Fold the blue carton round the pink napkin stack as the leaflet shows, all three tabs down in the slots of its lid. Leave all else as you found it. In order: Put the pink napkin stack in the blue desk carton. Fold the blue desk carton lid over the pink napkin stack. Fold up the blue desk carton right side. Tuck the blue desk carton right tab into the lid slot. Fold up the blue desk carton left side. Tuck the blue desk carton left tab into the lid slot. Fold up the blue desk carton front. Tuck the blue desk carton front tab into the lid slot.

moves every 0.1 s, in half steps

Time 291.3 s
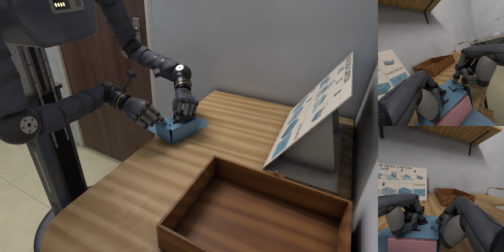C530 R476602431574568497539453421000t521544580i517548625m507544574r490540566l478539560e395575381 L487608437479583448465543583000t521456580i517452625m506457574r490460566l478461560e434567536

R502504502
R503504503
hold
R503504505
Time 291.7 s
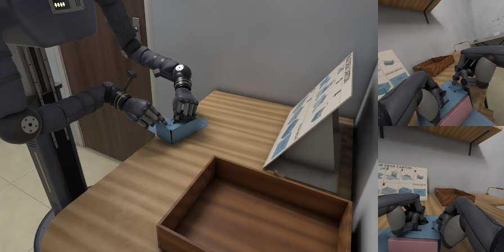C530 R476603431574567497539454421000t521544580i517548624m507544574r490540566l478539560e396575381 L487607437479583448465543583000t521457580i518454624m506457574r490460566l478461560e434567536

R506504507
R508506508 Lt501499500i499498501
R510508508
R508510507
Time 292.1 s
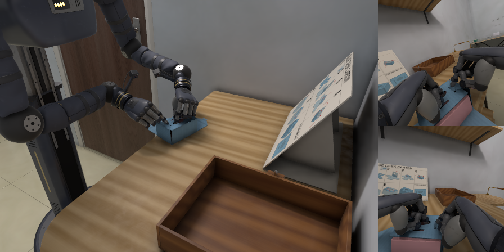C530 R477603433574567497539453421000t521544580i517548625m507544574r490540566l478539560e396575383 L487607437480583448465543583000t521456580i517453624m506457574r490460566l478461560e434567536

R505510505 Li500498500
hold
R502508500500500502500
R502500498 Li499497501
